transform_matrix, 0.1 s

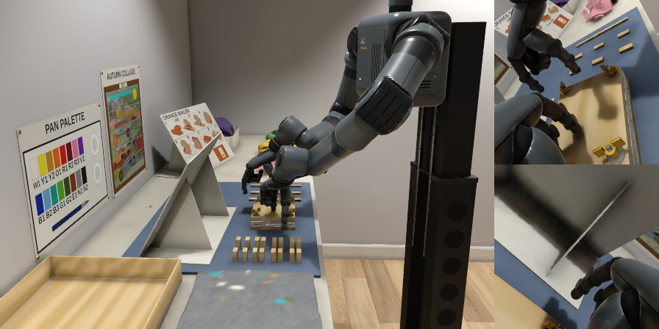R 439 -119 87, 0 -1 -100, 98 -18 1, 48, tips 16 2 124, 28 90 125, 6 44 75, -13 41 67. L 403 40 62, 1 -5 -100, -33 94 -5, 49, tips 16 -2 123, 28 -90 125, 6 -44 75, -13 -41 66. Base. Camera 595 1338 557, -8 -96 -26, -100 9 -2
right matrix: 0.178 0.984 0.005 0.439 0.984 -0.178 -0.014 -0.119 -0.013 0.007 -1.000 0.087; gripper: 0.048; thumb: 0.016 0.002 0.124; index: 0.028 0.090 0.125; middle: 0.006 0.044 0.075; ring: -0.013 0.041 0.067
left matrix: -0.944 -0.329 0.014 0.403 -0.329 0.943 -0.052 0.040 0.004 -0.054 -0.999 0.062; gripper: 0.049; thumb: 0.016 -0.002 0.123; index: 0.028 -0.090 0.125; middle: 0.006 -0.044 0.075; ring: -0.013 -0.041 0.066
base: 0.000 0.000 0.000

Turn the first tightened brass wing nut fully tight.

right matrix: -0.083 0.997 0.001 0.441 0.997 0.083 -0.007 -0.124 -0.007 0.001 -1.000 0.094; thumb: 0.017 0.002 0.123; index: 0.027 0.091 0.125; middle: 0.006 0.044 0.074; ring: -0.013 0.041 0.066
left matrix: -0.942 -0.335 0.002 0.402 -0.335 0.942 0.001 0.048 -0.002 0.000 -1.000 0.048; gripper: 0.034; index: 0.027 -0.077 0.126; middle: 0.006 -0.044 0.074; ring: -0.013 -0.040 0.066
base: 0.000 0.000 0.001
